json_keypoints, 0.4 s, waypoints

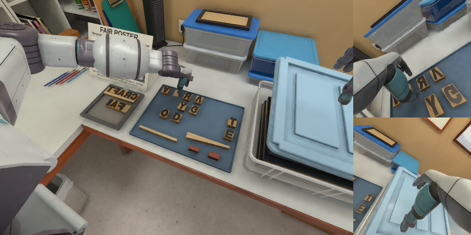R 651 -168 1199, 0 0 -100, 100 0 0, 119, tips 21 -14 152, 30 130 154, 6 130 155. L 740 324 870, 2 -1 -100, -100 -8 -2, 37, tips 21 -19 153, 21 -97 155, 9 -55 92. Camera 164 37 1465, 52 30 -80, 50 -87 0
{"right": {"points": [651.6, -167.8, 1318.8, 581.9, -167.7, 1198.9, 720.9, -167.7, 1198.6], "thumb": [21.3, -13.6, 151.9], "index": [29.9, 129.6, 153.6], "middle": [5.8, 130.3, 154.5]}, "left": {"points": [737.2, 324.6, 989.6, 711.6, 321.5, 869.0, 768.1, 326.1, 870.2], "thumb": [21.4, -18.8, 153.0], "index": [21.1, -97.2, 154.7], "middle": [8.8, -54.5, 92.5]}}

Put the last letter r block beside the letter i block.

{"right": {"points": [651.5, -168.3, 1318.6, 581.8, -168.0, 1198.7, 720.8, -167.9, 1198.5], "thumb": [21.2, -13.5, 151.9], "index": [30.0, 129.5, 153.6], "middle": [5.7, 130.2, 154.5]}, "left": {"points": [749.4, 305.7, 974.4, 724.3, 302.8, 853.7, 780.7, 307.5, 855.1], "thumb": [21.4, -18.6, 153.0], "index": [21.5, -97.2, 154.7], "middle": [8.8, -54.7, 92.1]}}
